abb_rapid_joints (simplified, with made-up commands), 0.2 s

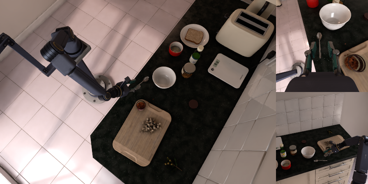R joints 41 46 30 99 46 51 54, 584 25 94, 25 78 -57, 95 -30 0, 37. Camera 821 -250 1029, -20 25 -95, 81 58 -2
MoveAbsJ [41.3,46.3,29.7,99.1,45.9,51.2,54.3], v10, fine, tool0;
g_MoveTo 36.6;

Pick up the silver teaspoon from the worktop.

MoveAbsJ [41.2,47.0,30.1,100.8,46.0,50.4,52.6], v100, fine, tool0;
g_MoveTo 34.2;
